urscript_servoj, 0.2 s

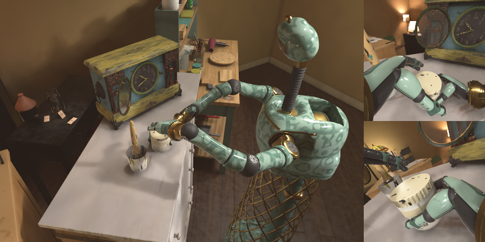R joints 118 -16 32 53 -73 10 126, 556 169 29, 9 94 -34, 100 -9 -1, 74, tips 13 -5 104, 18 84 106, 3 80 106. L joints 118 47 86 63 122 60 -147, 529 177 108, 6 -71 -71, -100 -4 -4, 81, tips 13 16 100, 18 -92 102, 3 -93 103. Torso joints 837. Camera 351 907 760, 12 -76 -64, -99 -15 0
servoj([2.0655, -0.2763, 0.5552, 0.9260, -1.2796, 0.1744, 2.1990]) # right
rq_move(20) # right
set_thumb([0.013, -0.005, 0.104]) # right
set_index([0.018, 0.084, 0.106]) # right
set_middle([0.003, 0.080, 0.106]) # right
servoj([2.0637, 0.8220, 1.4983, 1.0969, 2.1291, 1.0466, -2.5723]) # left
rq_move(0) # left
set_thumb([0.013, 0.016, 0.100]) # left
set_index([0.018, -0.092, 0.102]) # left
set_middle([0.003, -0.093, 0.103]) # left
set_torso([0.837])

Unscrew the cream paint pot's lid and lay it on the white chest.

servoj([2.1087, -0.2958, 0.5027, 0.9838, -1.1105, 0.2147, 2.0948]) # right
rq_move(67) # right
set_thumb([0.014, 0.017, 0.106]) # right
set_index([0.018, 0.073, 0.108]) # right
set_middle([0.003, 0.079, 0.105]) # right
servoj([2.0642, 0.8233, 1.4981, 1.0992, 2.1287, 1.0461, -2.5715]) # left
set_thumb([0.013, 0.016, 0.101]) # left
set_index([0.018, -0.094, 0.101]) # left
set_middle([0.003, -0.094, 0.103]) # left
